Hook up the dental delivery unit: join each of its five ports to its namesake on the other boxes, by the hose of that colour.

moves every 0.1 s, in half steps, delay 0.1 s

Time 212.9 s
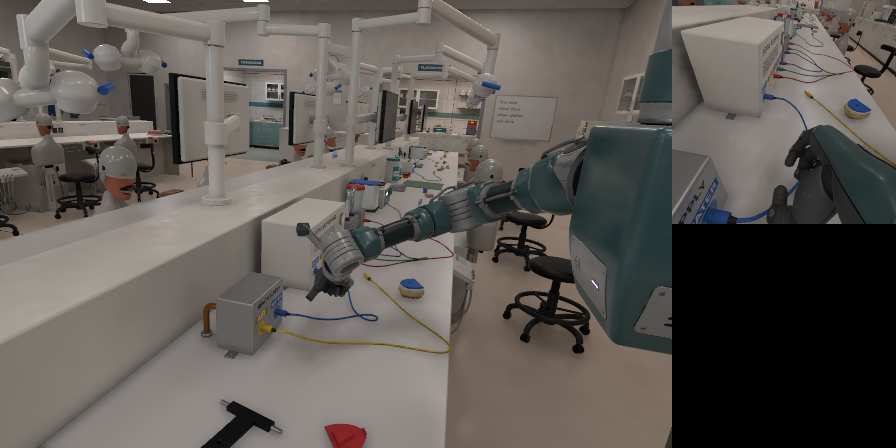C517 R501613479457587522546500589014t517527606i517568608m506543574r490540566l479539559e584553476

R557498593499518497500
R559498591499518497500
R559498591498518499500
R559498591498516499500
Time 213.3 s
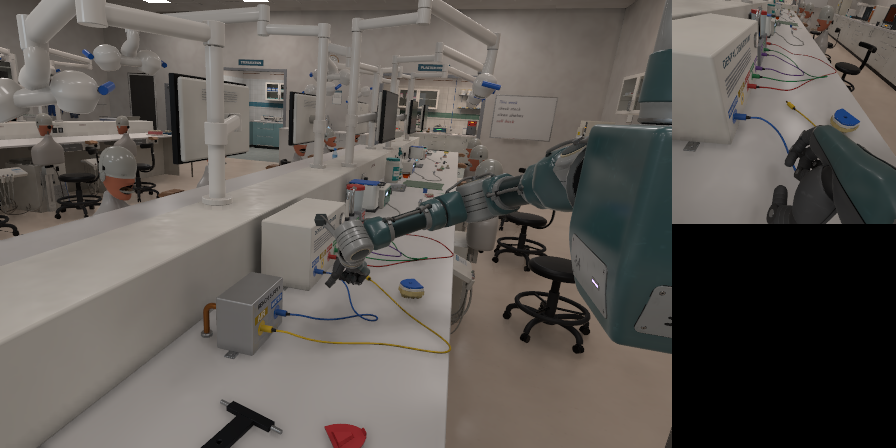C517 R513613499461588526557500582014t517527606i517568608m506543574r490540566l479539559e594548480

R559496591499516497500
R557498590498518496500
R555504589499518497500e526476508
R555514589499518497500
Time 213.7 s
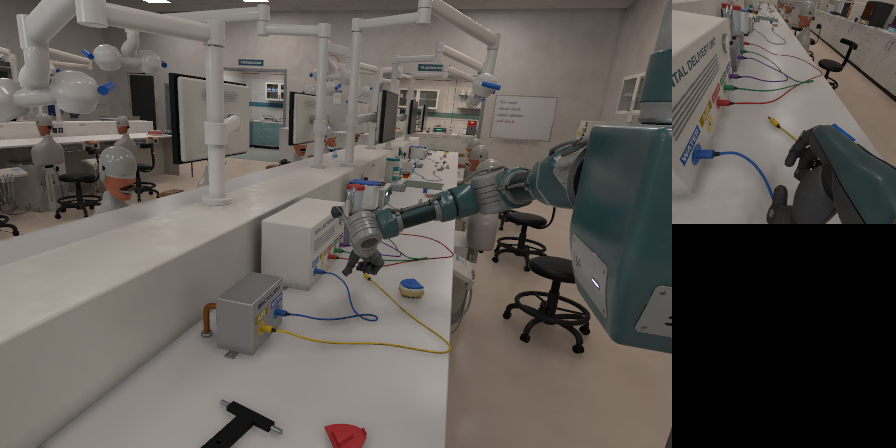C517 R526614520467589530567500574014t517527606i517568608m506543574r490540566l479539559e601543482

R555526586498518499500
R553536582498518499500
R550540578498516499500
R546540568499514497500
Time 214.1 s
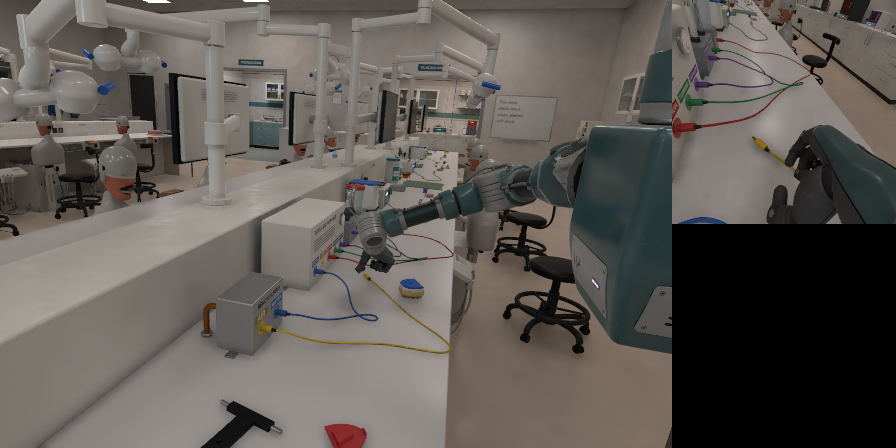C517 R535620536471590532575500566014t517527606i517568608m506543574r490540566l479539559e603544482

R535530551498512499500
R523520533500508500500
R511508515
hold
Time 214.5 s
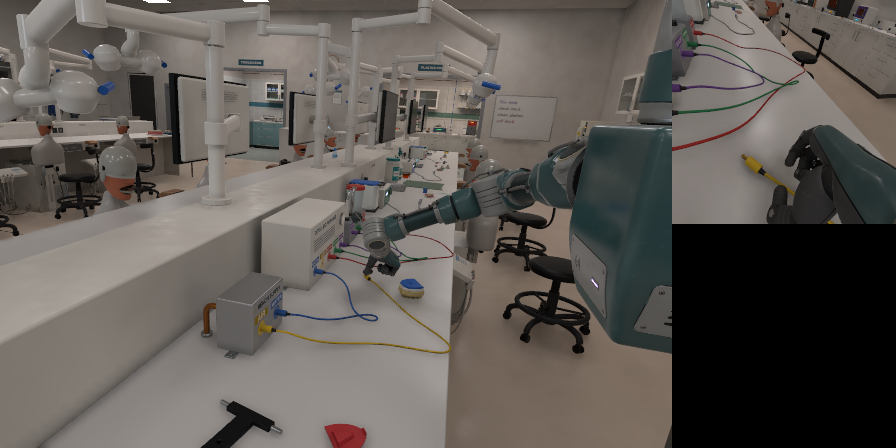C517 R541626544473591533579501562014t517527606i517568608m506543574r490540566l479539559e602546482

hold
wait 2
R498506506498502496500
R496514517495502494500
R489528526488502492500
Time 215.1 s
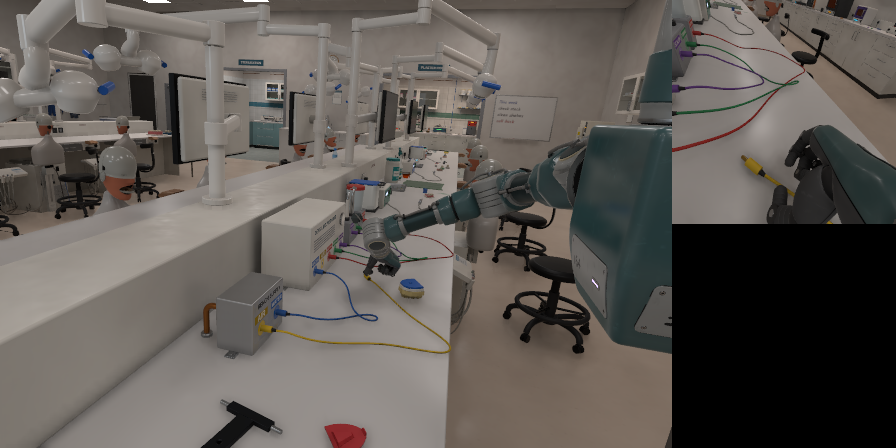C517 R540627545475591532579500561014t517527606i517568608m506543574r490540566l479539559e599548481

R487538533487504491500
R489540526490504490500
R494534515493502493500
R499522504495500497500
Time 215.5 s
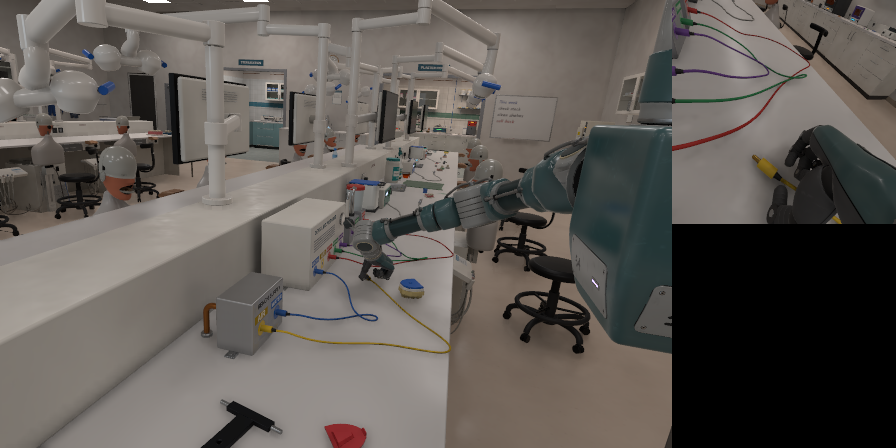C517 R538635551482595524580500560014t517527606i517568608m506543574r490540566l479539559e585554476

R503512499
hold
hold
R502500497t500503500i500498500
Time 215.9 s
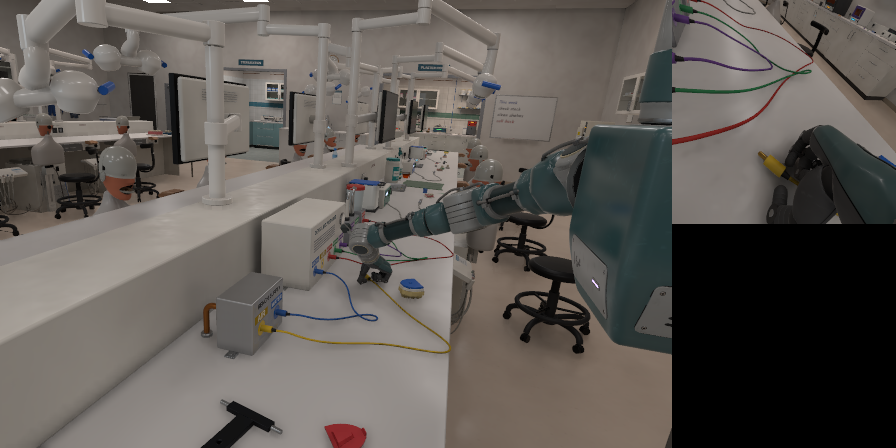C517 R538637552482596523580501560013t517527606i517567607m506543574r490540566l479539559e583556475

R503498495t500505500i500496500
hold
Ri501496500
Ri501496500
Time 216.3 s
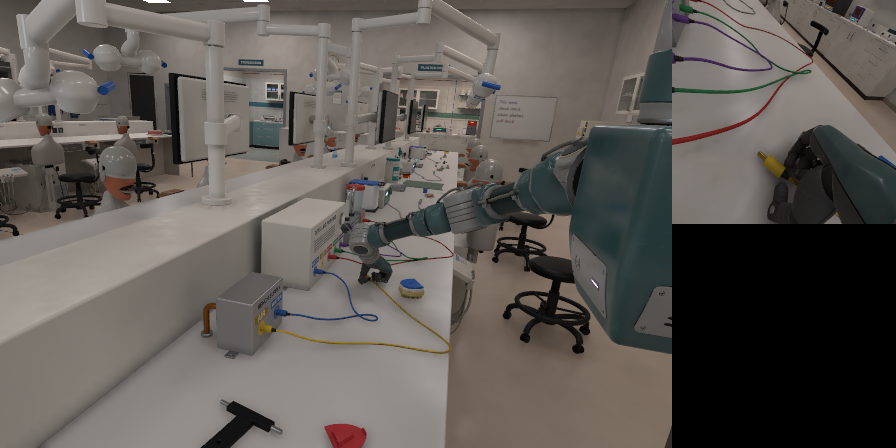C517 R538637552482596523580501560008t518531606i518564607m506543574r490540566l479539559e584555475

Rt500501501i501496501
Rt500502501i500496501
Rt500503500i500495500
R502500497t500503500i500495500
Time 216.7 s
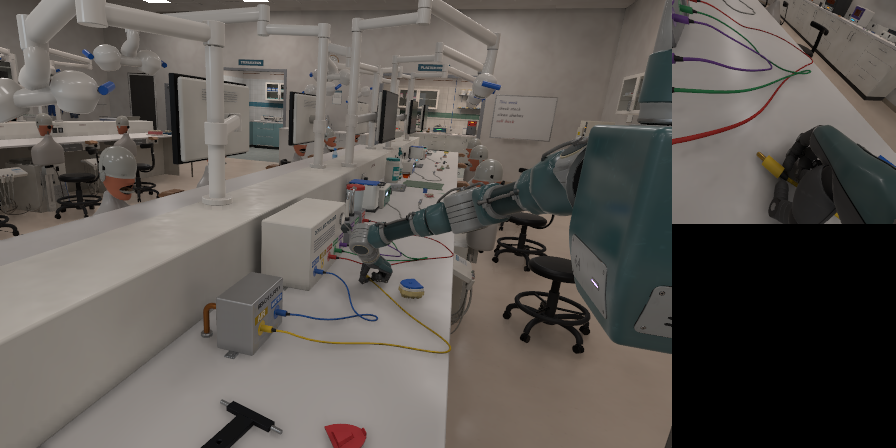C517 R538637551482596523580500560003t518533607i518559608m506543574r490540566l479539559e584555475

Rt500503500i501495500
Rt500503500i501495500
Rt500499500i500499500
R502494497t500501499i500497499m500500499
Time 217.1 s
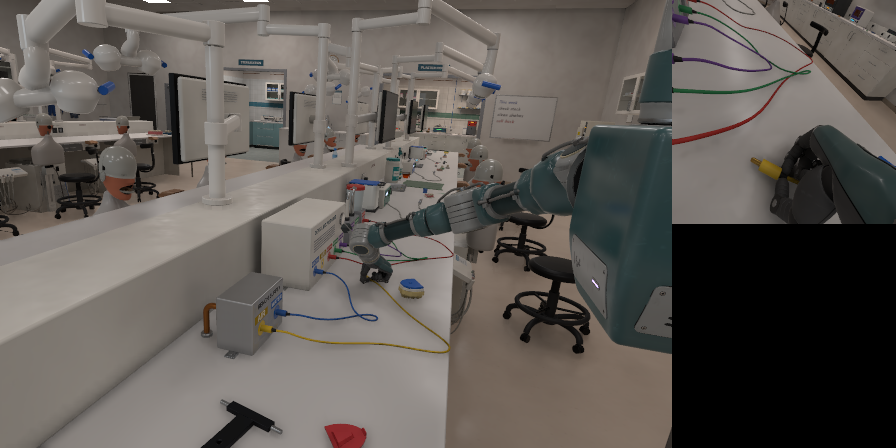C517 R538637552482596523580500559000t518535607i519555608m506543574r490540566l479539559e584555475

R501486496t500504498i500495497m500500497r500500498l500500498
R502468497t500506497i501494497r500500497l501500497
R502452497t500504498i501496498m500500497
R503452495t500503499i501497499m500500497r500500497l501501497e514472515
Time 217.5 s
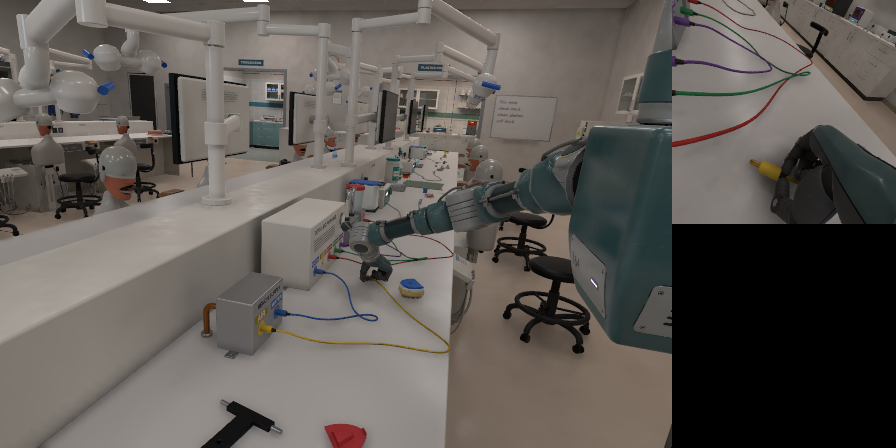C517 R538633552482596523580500560000t518535606i519553608m506544572r490540563l479539557e587553477

R503462495m500500497r500500497
R502478497m500500497
Rr499501498l500500499
hold
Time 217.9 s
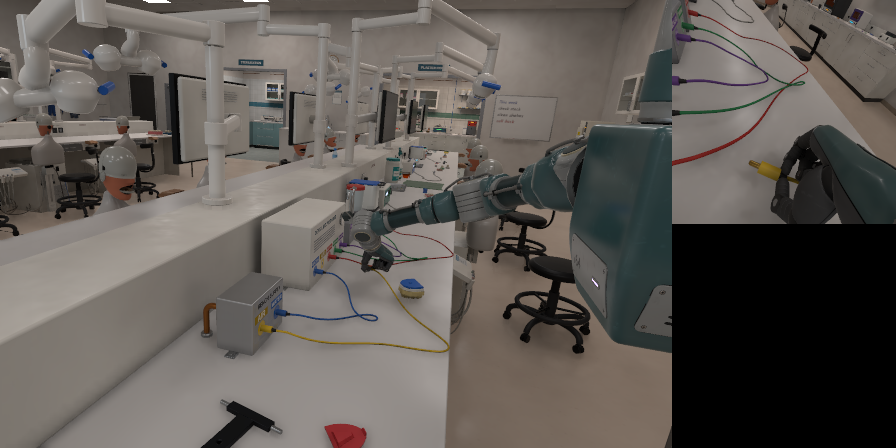C517 R538627551482596523580500560000t518535606i520554608m506544568r490540560l479540555e589549479

hold
R498488496502494501500
R493478495503486502500
R489460495507476505500
R483448493509468508500
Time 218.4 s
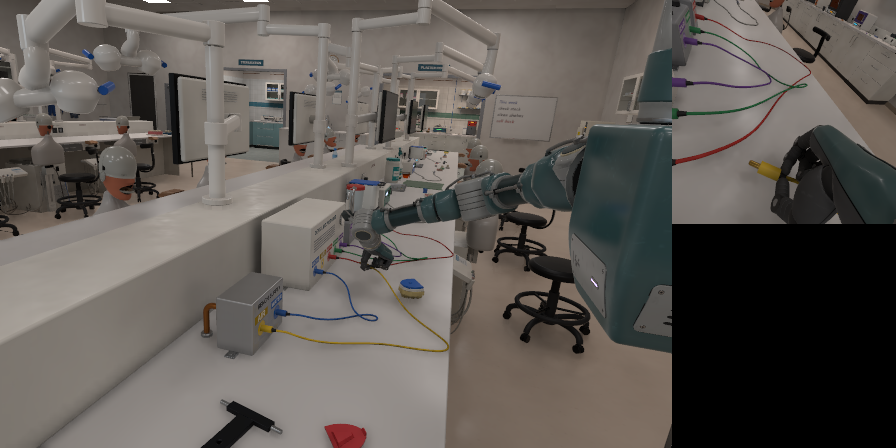C517 R537624551480595524576500564000t518535606i520554608m506544567r490541559l479540554e593547481

R471446492511460512500
R462456491510454514500
R455484491510452514500
R452512492509454516500i500496498r500501500
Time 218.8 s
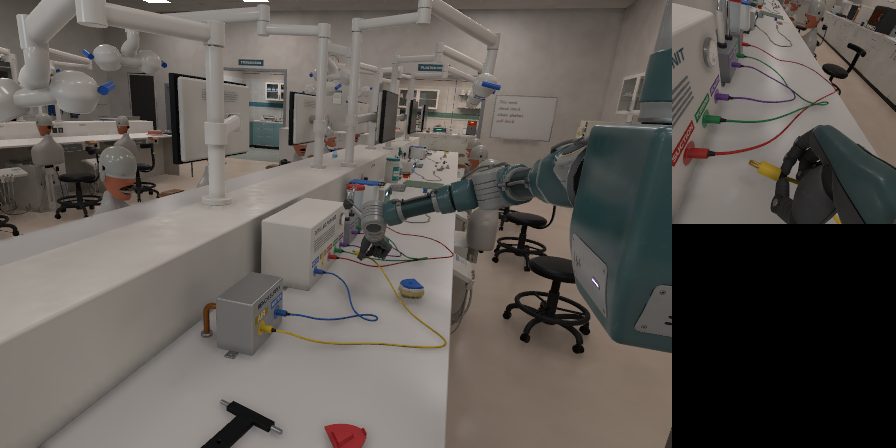C517 R530615550466591522555500584000t518535606i520554608m506544567r490541559l479540554e603541483

R454538493507460515500
R458550498505466513500t500504498m500501499r500501499l500501499
R463552501503478509500t500505498i501495497m500501498r500501498l500501498
R466544503501488506500t500506497m500501497
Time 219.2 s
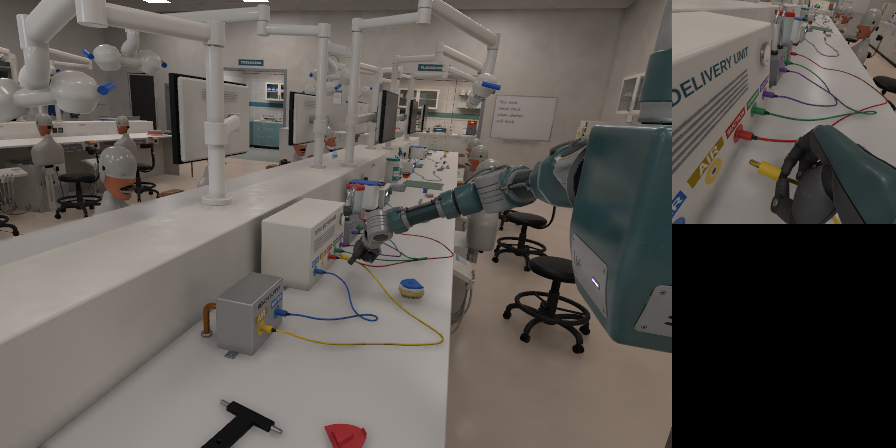C517 R520623550452587515530500595000t518535606i519553608m506544567r490542559l478541554e600546481

R473530503501494503500i501494497r500501498l500501498
R483518500502498501500i501495497m500500498r500501498
R494508498t500504498i501497498
R499500497t500503499m500500501r500500501l501499501
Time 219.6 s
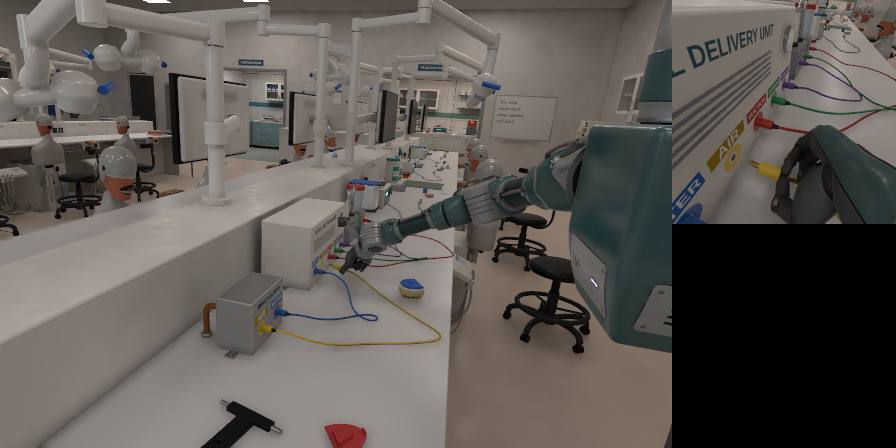C517 R514629551451586514527500596000t518536606i519553608m506545564r490543557l478542552e595551479

Rm500500502r500499502
Rl501499502
R499498497m500499502r500499501
R490498500
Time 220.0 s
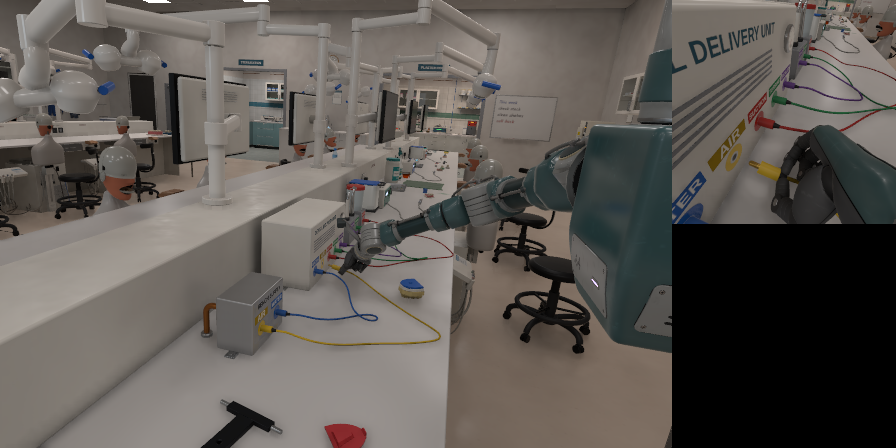C517 R514629551451586514527500596000t518535606i519554608m506545565r490542558l479541553e595551479

R482496502
R476496503
R479496502
R484496501
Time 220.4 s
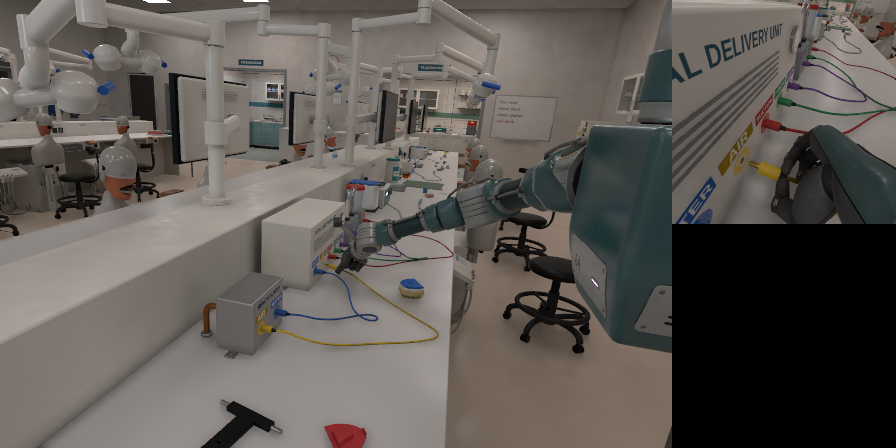C517 R510629552451586514527500596000t518535606i519554608m506544566r490541559l479541553e590553478

R490496500
R493490495e484496499
R493486493i500496498r500500501
R488482489t501504498r500501500
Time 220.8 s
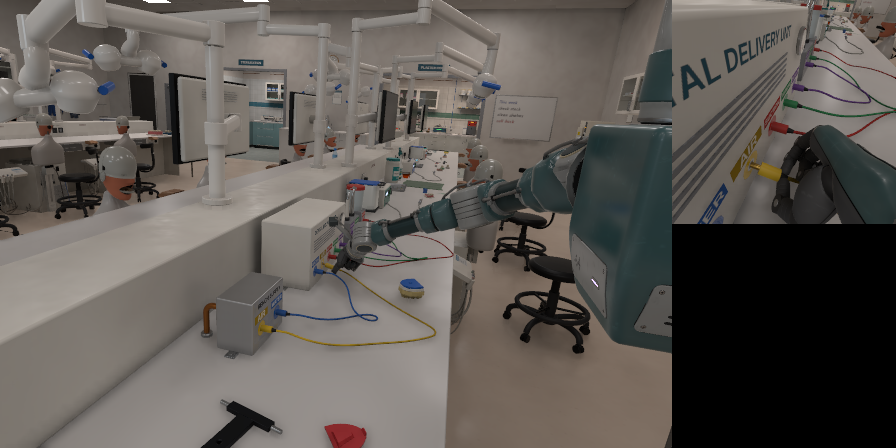C517 R509628552451586514527500596000t517536606i519554608m506544566r490541559l479541553e588552478

R484482489t502505498i501495497m500501499r500501499l500500499
Ri501494497m500501498r500501498l500501498
R488492492t501506497i501493496r499501498
Rm500500498
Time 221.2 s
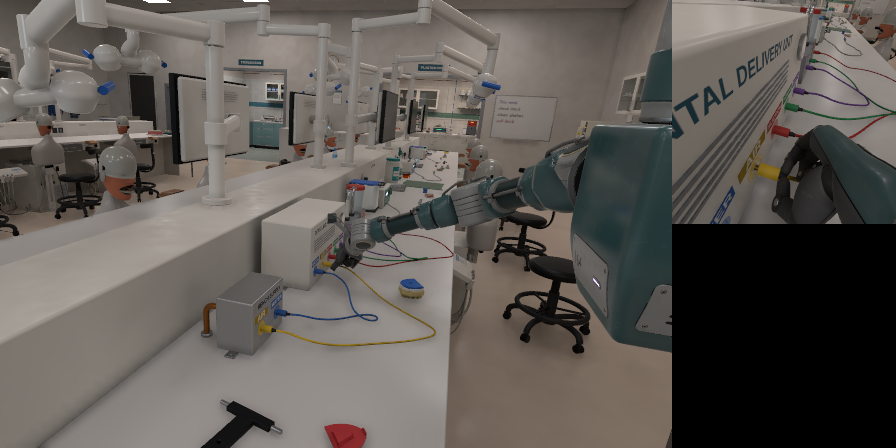C517 R508626552451586514528500596000t517536606i519554609m506545565r490542558l478541552e588551478

Rt501506497m500500498r500501499l500500499
Ri502492496
R482496490r500500499
R475496487
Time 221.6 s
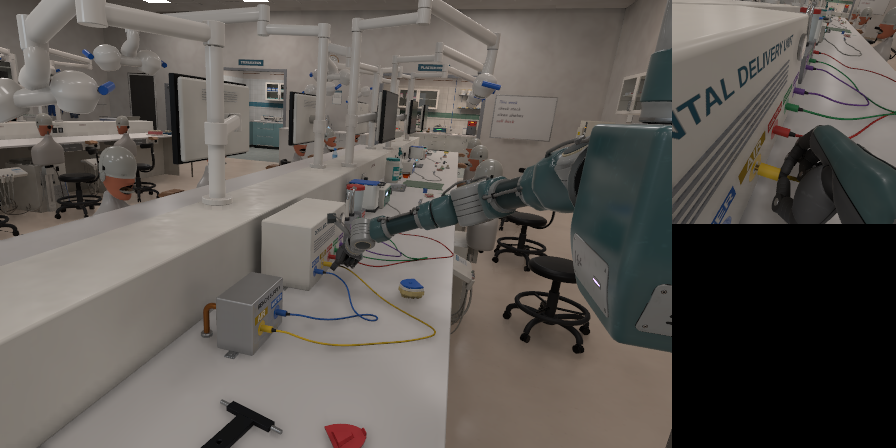C517 R508626552451586514528500596000t517536606i519555609m506545563r490543556l478541551e587551478

R461496486
R451494483
R449494482
R452492482
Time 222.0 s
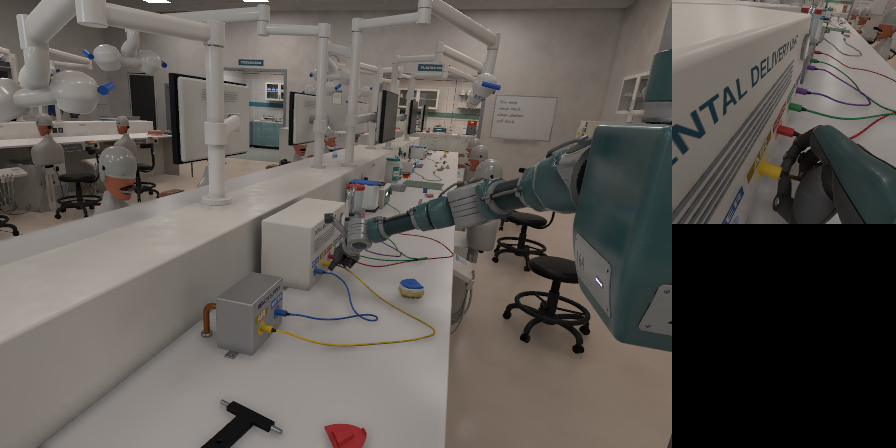C517 R506626552452586515529499596000t516538604i520555609m506545563r490543556l478541551e584552476

R455494484
R457496485
R459498486
R463498487
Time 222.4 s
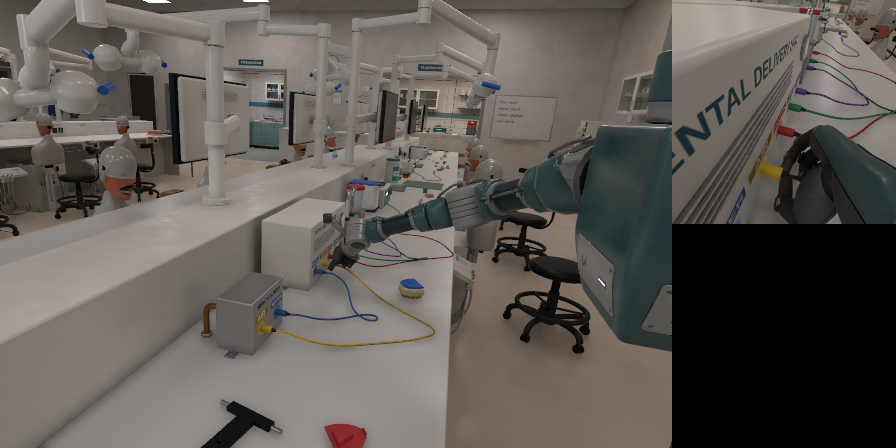C517 R506626552452586516530499595000t515538604i520555609m506545563r490543556l478541551e583553476

R480496491
R496494495
R507494497
R508494498
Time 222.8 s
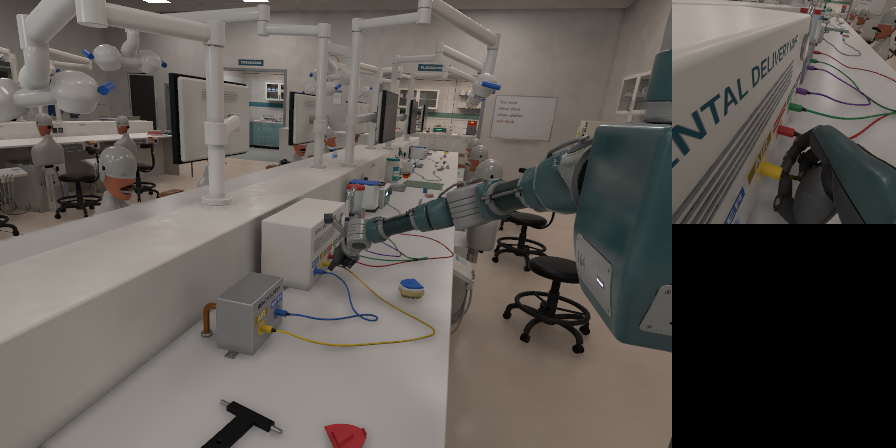C517 R506626552451586515528500596000t516537604i520555609m506545563r490543556l478541551e586552477

R505494496
hold
hold
R499494494t501505499
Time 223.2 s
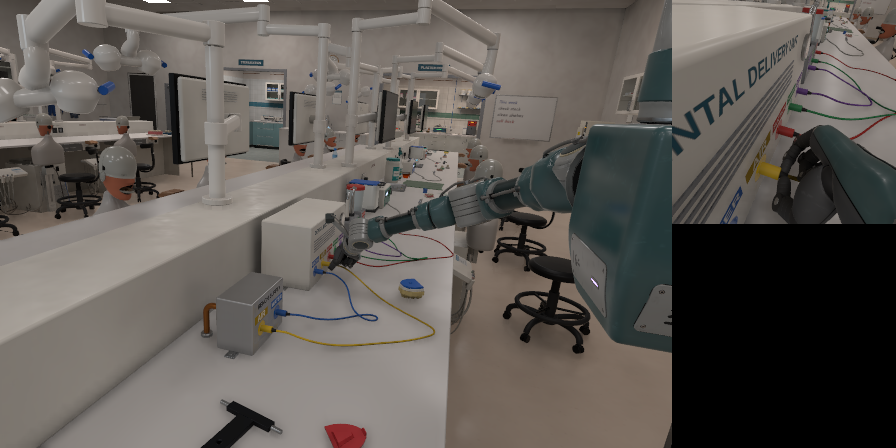C517 R506626552451586514527500596000t517537605i520555610m506545563r490543556l478541551e587552478

R502494494t500499502i499499497m500500502r500499502l500499501
R505494493t499488504i498513500m500499507r500498506l501499503
R507494493t498479504i497524501m500499507l501498507
R512490494t498481503i496523502m500500506r500499507l501499505
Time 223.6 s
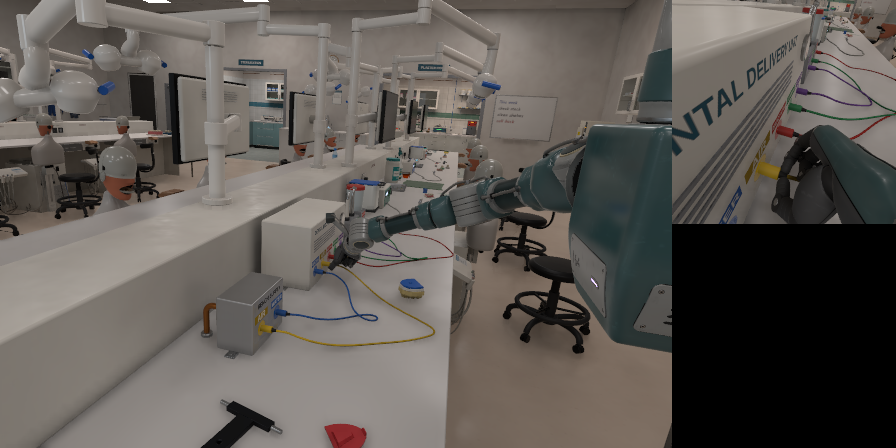C517 R506626551450586514527500596013t517526609i518566610m506544569r490541561l479540554e588551478

R516480494t499486502m500500506r500499505
R525462493t499494500r500499503l500500502
R535446488
R551434482501500503500r500500501l500500502
